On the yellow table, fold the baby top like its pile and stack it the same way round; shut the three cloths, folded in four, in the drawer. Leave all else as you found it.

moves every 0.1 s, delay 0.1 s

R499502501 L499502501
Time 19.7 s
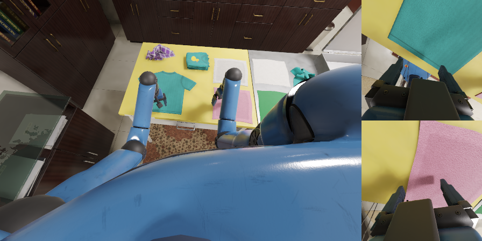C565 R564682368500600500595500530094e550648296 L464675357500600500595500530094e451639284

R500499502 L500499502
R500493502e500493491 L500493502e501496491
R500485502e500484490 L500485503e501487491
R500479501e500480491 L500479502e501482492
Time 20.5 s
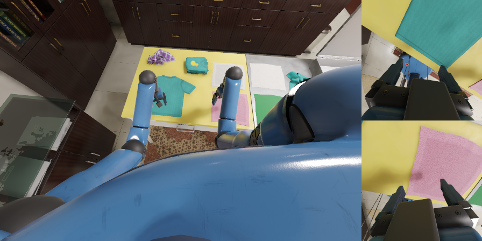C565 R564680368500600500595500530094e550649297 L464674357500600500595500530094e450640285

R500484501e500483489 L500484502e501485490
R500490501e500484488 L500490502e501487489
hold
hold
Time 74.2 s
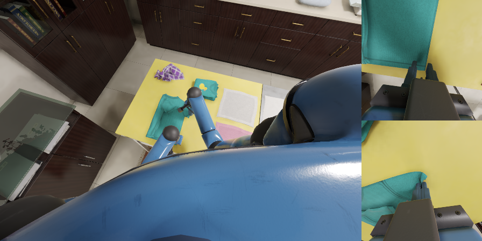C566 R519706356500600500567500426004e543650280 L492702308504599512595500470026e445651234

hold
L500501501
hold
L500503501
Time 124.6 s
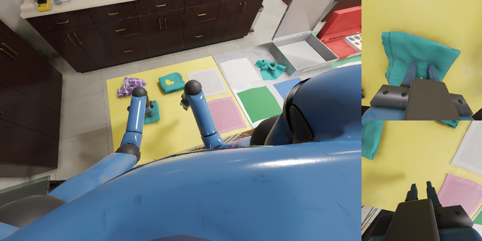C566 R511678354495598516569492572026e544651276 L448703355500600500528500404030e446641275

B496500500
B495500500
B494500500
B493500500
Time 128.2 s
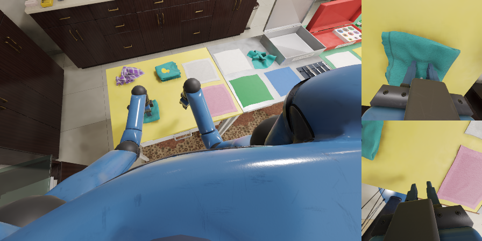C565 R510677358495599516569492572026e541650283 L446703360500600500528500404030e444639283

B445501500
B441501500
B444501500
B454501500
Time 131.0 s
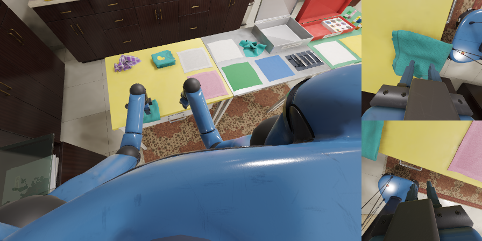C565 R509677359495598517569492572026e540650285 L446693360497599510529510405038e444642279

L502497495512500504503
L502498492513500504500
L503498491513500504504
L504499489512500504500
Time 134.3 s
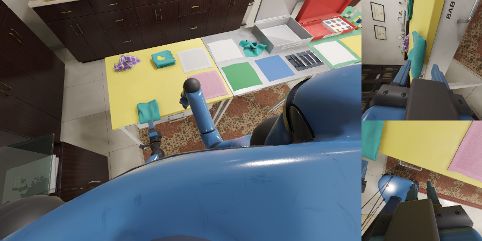C565 R509677359495598517569492572026e540650285 L451703342472526593507597476055e437650227

L495503516499500500500
L495503517
L495503515
L497503512
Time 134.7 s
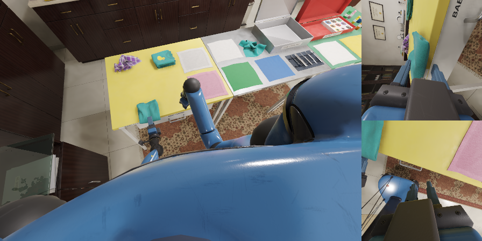C565 R509677359495598517569492572026e540650285 L450703348472526592507597475055e440651231

L498503507
L499502504
hold
hold
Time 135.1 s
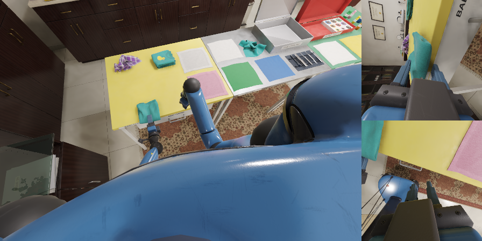C565 R509677359495598517569492572026e540650285 L449703351472526592507596475055e441651233

hold
hold
hold
L499503502
L499504502
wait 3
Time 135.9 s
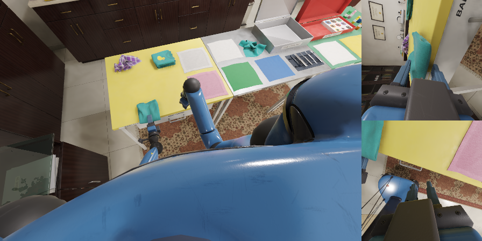C565 R509677359495598517569492572026e540650285 L449704351472526592507596475055e441651234

L500502501500500500460
L500502501500500500460
L499502501500500500460
hold
L500503501500500500460
L500503501500500500466
hold
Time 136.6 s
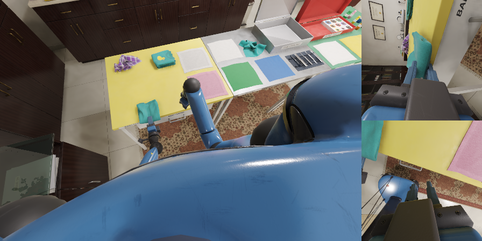C565 R509677359495598517569492572026e540650285 L449704351472526592507597475019e441651234

hold
hold
hold
hold
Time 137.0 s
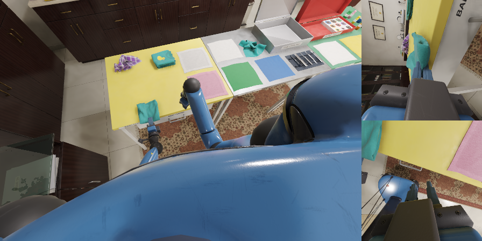C565 R509677359495598517569492572026e540650285 L449704351472526592507597475007e441651234

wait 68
L499499502498500499500
L499495503496500499500
L499491504494500498500
L499488504492500498500
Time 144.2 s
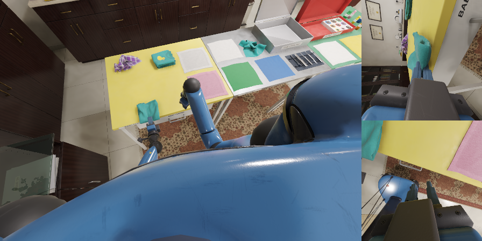C565 R509677359495598517569492572026e540650285 L449702351473530591508595471007e441651233

L499486505491500497500
L499486506491500497500
L498487507491500497500
L498487507491500497500
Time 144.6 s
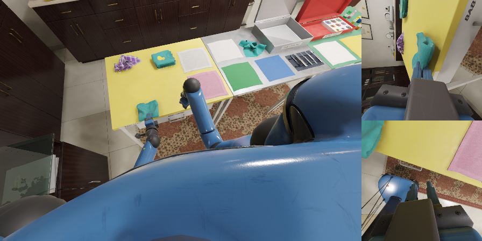C565 R509677359495598517569492572026e540650285 L448695353474543587512590459007e441651231

L498488507491500497500
L498489508490500498500
L498488509490500498500
L497488510491500497500
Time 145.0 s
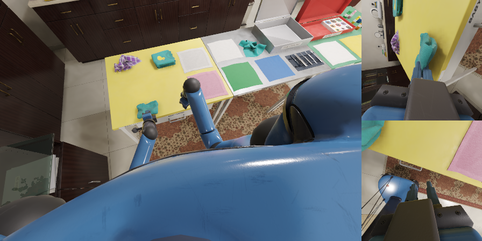C565 R509677359495598517569492572026e540650285 L447688356476555580516583447007e442651234

L497489510491500497500
L497489510490500497500
L497488511490500497500
L497489511491501497500
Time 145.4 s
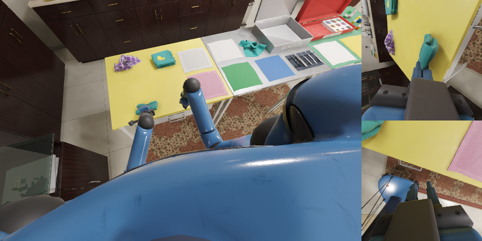C565 R509677359495598517569492572026e540650285 L446682360479567571519574436007e443651242

L496489511491500497500
L496489512491500497500
L496489514491500497500
L496489515490500497500
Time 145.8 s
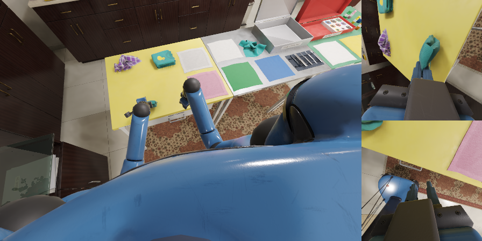C565 R509677359495598517569492572026e540650285 L445676364482577562522564427007e445650252

L496489515490500498500
L496489514490500498500
L496488513491500497500
L496487512491500497500
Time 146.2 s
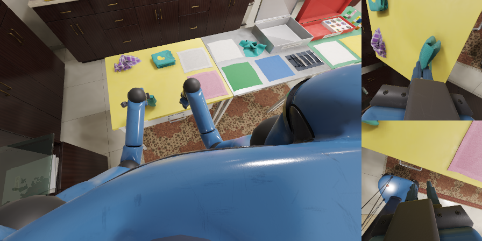C565 R509677359495598517569492572026e540650285 L443671370485585550524552418007e445647266

L497486511491500497500
L498484510492500498500
L497484509493500498500
L498485508493500498500
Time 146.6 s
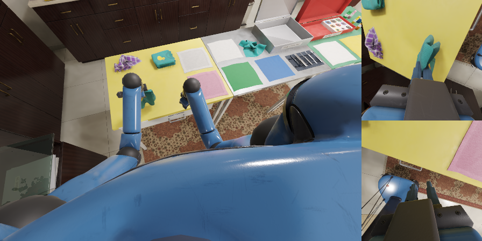C565 R509677359495598517569492572026e540650285 L442663374488591539525541412007e445642279

L499488507494500498500
L499491505496500499500
L499496503
hold
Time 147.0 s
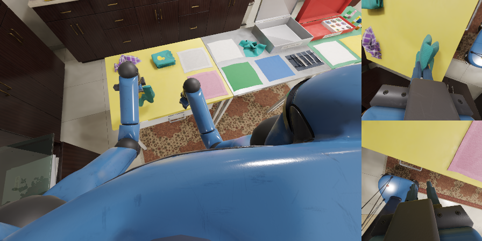C565 R509677359495598517569492572026e540650285 L441658375490594533526534410007e444638287

hold
hold
hold
L500502504
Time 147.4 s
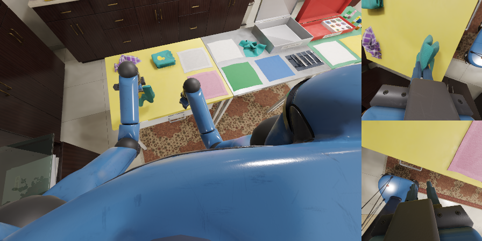C565 R509677359495598517569492572026e540650285 L441658375490594533526534410007e444637287

hold
hold
hold
hold
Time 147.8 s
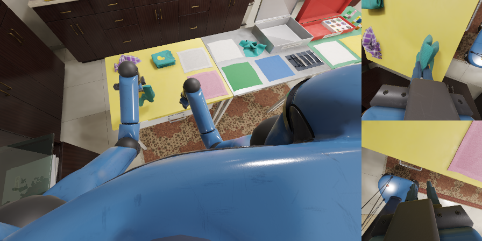C565 R509677359495598517569492572026e540650285 L441658376490594533526534410007e444637288

hold
hold
hold
hold
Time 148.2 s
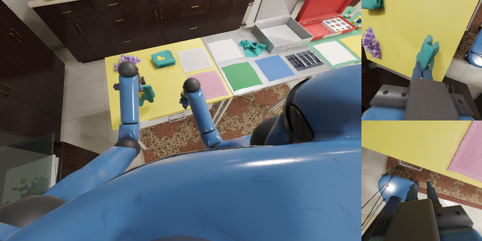C565 R509677359495598517569492572026e540650285 L441658376490594533526534410007e444637288

B502501497
B506502492
B510503485
B515504479
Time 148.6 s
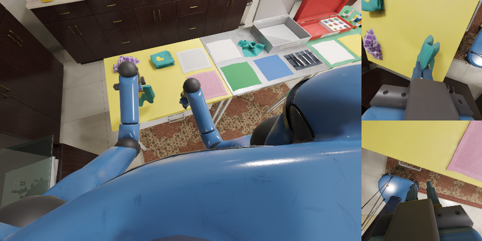C565 R509677360495598517569491572026e540650285 L441657376490594533526534410007e444637288

L499503504 B520505473
B524506468
B527507463
B530507458
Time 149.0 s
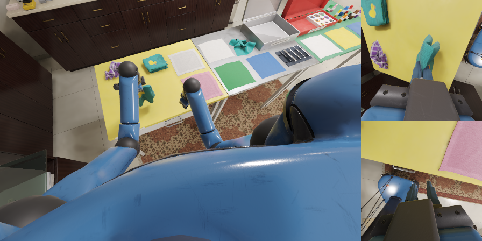C565 R509677359495598517569491572026e541650284 L441657376490594533526534410007e444637286

B532508454
B535508451
R500502502 B537509448
B538509446
